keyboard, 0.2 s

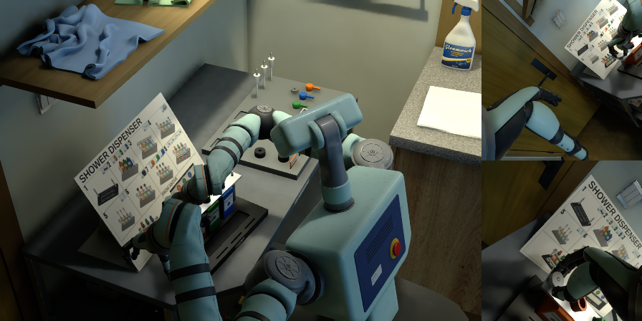R -187 1207 1297, 0 100 0, -84 0 54, 20, tips 6 23 104, 21 54 105, 5 57 105. L -199 1015 967, 0 100 0, 84 0 -55, 81, tips 13 10 103, 18 -89 104, 3 -90 105. Base. Camera 1329, -1 61 79, 100 2 0

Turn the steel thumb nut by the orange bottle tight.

R> z4 thumb -1 -3 0 index 0 2 0 middle 0 2 0
